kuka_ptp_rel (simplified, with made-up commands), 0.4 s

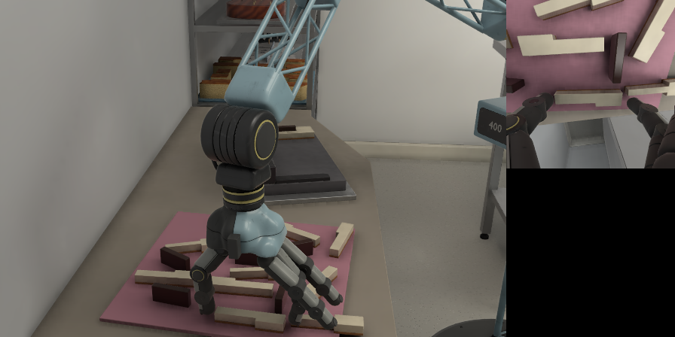R joints 14 57 37 85 -37 52 -108, 806 134 41, -3 4 -100, -78 62 5, 117, tips 0 -71 176, 30 125 157, 0 69 178, -30 125 157. Torso joints 490. Base. Camera 1117 880 610, -36 -85 -39, -92 39 0

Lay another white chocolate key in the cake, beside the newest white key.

PTP_REL {A1 -0.14, A2 0.31, A3 -0.18, A4 -0.06, A5 -0.13, A6 -0.27, A7 0.08}
GRIP(116.8)
